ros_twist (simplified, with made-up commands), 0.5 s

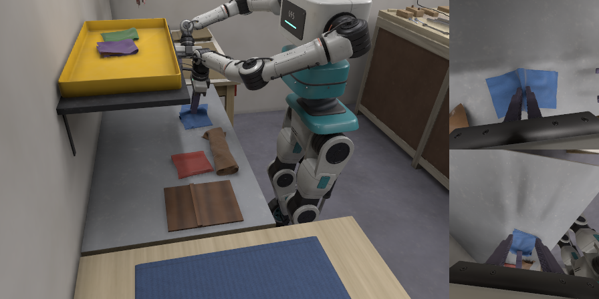R 463 -365 87, 7 57 -82, -100 2 -7, 61. L 474 -181 40, 15 -20 -97, -2 -98 20, 12. Base. Camera 657 1172 756, -19 -80 -56, -97 22 1

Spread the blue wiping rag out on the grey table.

right_twist: {linear: {x: 0.000, y: 0.000, z: 0.000}, angular: {x: 0.00, y: 0.00, z: 0.00}}
right_gripper: {position: 0.061}
left_twist: {linear: {x: -0.009, y: 0.005, z: 0.089}, angular: {x: 0.08, y: 0.01, z: 0.00}}
left_gripper: {position: 0.006}
cmd_vel: {linear: {x: 0.000, y: 0.000}, angular: {z: 0.000}}
